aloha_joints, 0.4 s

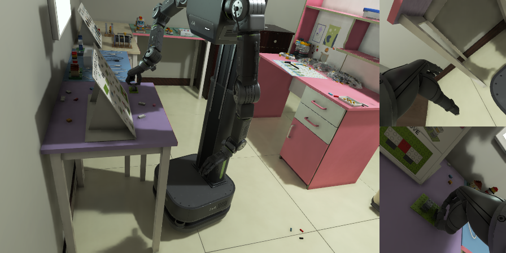R joints -3 67 -60 118 -19 -56 103, 310 -304 780, 6 -1 -100, 97 -25 6, 6, tips 15 25 90, 15 50 92, 5 38 53, -9 36 47, -18 35 42. L joints -2 19 -113 33 -61 -65 160, 115 246 539, 22 9 -97, -97 8 -21, 81, tips 13 10 103, 18 -89 104, 3 -90 105, -11 -90 102, -24 -88 86. Torso joints 814. Base. Camera 781 972 1361, -49 -70 -51, -85 50 13
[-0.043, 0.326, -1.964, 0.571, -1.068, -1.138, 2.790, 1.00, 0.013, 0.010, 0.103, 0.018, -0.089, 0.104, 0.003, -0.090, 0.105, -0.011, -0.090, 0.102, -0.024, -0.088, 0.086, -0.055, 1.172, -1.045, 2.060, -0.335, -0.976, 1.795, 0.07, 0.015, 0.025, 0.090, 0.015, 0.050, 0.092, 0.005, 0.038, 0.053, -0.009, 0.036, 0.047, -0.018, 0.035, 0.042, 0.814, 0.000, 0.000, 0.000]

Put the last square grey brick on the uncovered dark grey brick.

[-0.043, 0.326, -1.964, 0.570, -1.069, -1.138, 2.791, 1.00, 0.013, 0.010, 0.103, 0.018, -0.089, 0.104, 0.003, -0.090, 0.105, -0.011, -0.090, 0.102, -0.024, -0.088, 0.086, -0.057, 1.150, -1.039, 2.049, -0.321, -1.012, 1.802, 0.00, 0.015, 0.029, 0.089, 0.016, 0.044, 0.088, 0.005, 0.038, 0.053, -0.009, 0.036, 0.046, -0.018, 0.034, 0.043, 0.814, 0.000, 0.000, 0.000]
